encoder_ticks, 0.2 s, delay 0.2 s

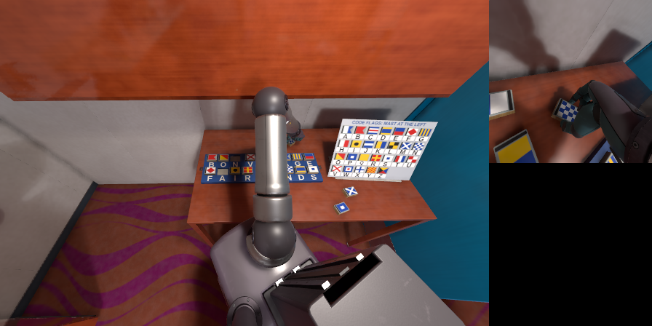R joints 28 58 -27 85 42 7 6, 487 -471 23, 17 3 -98, 19 -98 0, 23, tips 15 20 124, 15 72 126, 6 44 69, -10 40 61, -21 40 55. Torso joints 610. Base. Camera 7 116 747, 52 -29 -81, -48 -88 0
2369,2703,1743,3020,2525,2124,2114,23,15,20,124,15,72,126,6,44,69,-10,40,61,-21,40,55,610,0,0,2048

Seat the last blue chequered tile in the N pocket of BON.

2348,2680,1717,3031,2521,2147,2123,8,16,31,122,17,60,123,6,44,64,-10,41,57,-21,41,53,610,0,0,2048
